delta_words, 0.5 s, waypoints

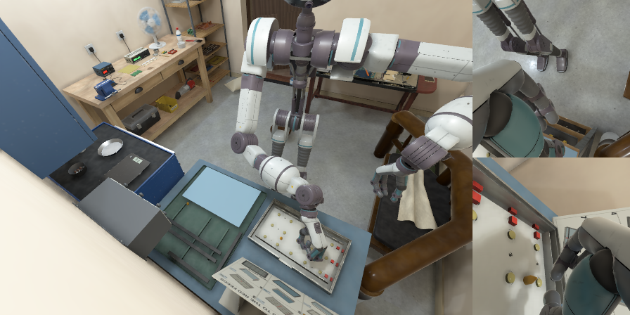R 188 946 290, -40 87 -28, 39 -11 -91, 6, tips 24 39 134, 26 76 136, 9 54 85. L 532 789 451, 7 89 -45, 28 -45 -85, 25, tips 22 -36 153, 30 -81 154, 6 -81 155. Base. Camera 992, -8 74 67, 99 10 0

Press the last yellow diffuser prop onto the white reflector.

R left 75 up 15 away 36 tipnear 12 cw 16 tipright 9 close 1t500501499i500501499m500500507 L away 1 tipaway 0 close 1t500500500i500500500m500500500 B500500500
